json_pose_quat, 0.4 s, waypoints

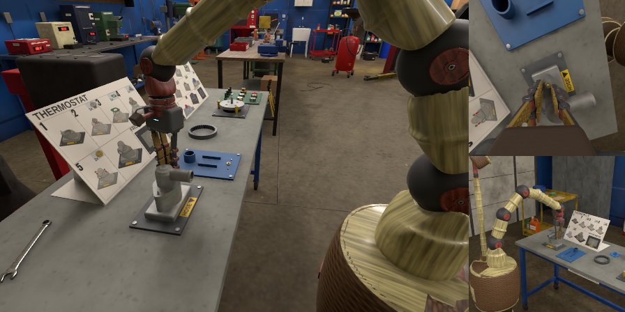R 637 129 942, -4 7 -100, -100 -3 3, 19. Camera 172 529 1325, 46 -73 -50, -84 -53 0
{"arm": {"position": [0.637, 0.129, 0.942], "rotation": [0.012, -0.716, 0.697, 0.037], "gripper": 0.019}}

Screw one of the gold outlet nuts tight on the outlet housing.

{"arm": {"position": [0.635, 0.111, 0.942], "rotation": [0.015, -0.716, 0.697, 0.038]}}
